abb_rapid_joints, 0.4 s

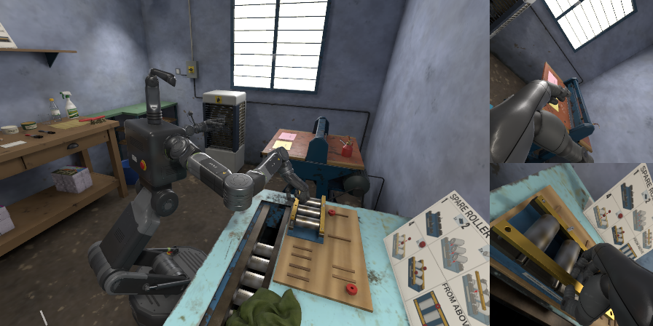R joints -45 82 50 113 47 -98 72, 329 -590 83, -21 -10 -97, 44 -90 0, 4, tips 18 33 106, 18 59 108, 7 45 62, -10 43 56, -22 42 50. L joints 21 -1 0 132 14 -57 87, 522 143 259, 65 -75 10, -76 -65 4, 96, tips 15 12 123, 21 -106 124, 4 -106 125, -13 -107 122, -28 -104 102. Torso joints 261. Base. Camera -423 -1007 651, 65 64 -42, 71 -71 3
T_ROB_R: MoveAbsJ [-44.6,82.1,50.4,113.0,46.8,-97.7,72.0], vmax, fine, tool0;
T_ROB_R: g_MoveTo 4.4;
T_ROB_R: Set_thumb [17.8,32.8,106.4];
T_ROB_R: Set_index [18.1,59.4,108.4];
T_ROB_R: Set_middle [6.6,44.9,62.5];
T_ROB_R: Set_ring [-10.0,43.3,55.6];
T_ROB_R: Set_little [-21.9,42.0,50.5];
T_ROB_L: MoveAbsJ [20.6,-0.5,0.1,132.2,14.4,-56.7,87.5], vmax, fine, tool0;
T_ROB_L: g_MoveTo 96.0;
T_ROB_L: Set_thumb [15.0,12.0,123.1];
T_ROB_L: Set_index [21.1,-105.6,124.2];
T_ROB_L: Set_middle [4.0,-106.2,125.3];
T_ROB_L: Set_ring [-12.6,-106.9,121.5];
T_ROB_L: Set_little [-28.1,-104.4,102.2];
Set_torso [261.1];
Set_base [0.0,0.0,0.0];

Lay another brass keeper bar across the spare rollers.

T_ROB_R: MoveAbsJ [-45.0,81.9,49.3,113.1,46.3,-96.4,73.0], vmax, fine, tool0;
T_ROB_R: g_MoveTo 0.0;
T_ROB_R: Set_thumb [17.6,39.7,102.4];
T_ROB_R: Set_index [20.0,50.6,103.5];
T_ROB_R: Set_middle [6.6,45.0,62.4];
T_ROB_R: Set_ring [-10.3,42.7,55.9];
T_ROB_R: Set_little [-21.5,42.0,50.5];
Set_base [-0.1,-0.1,0.0];
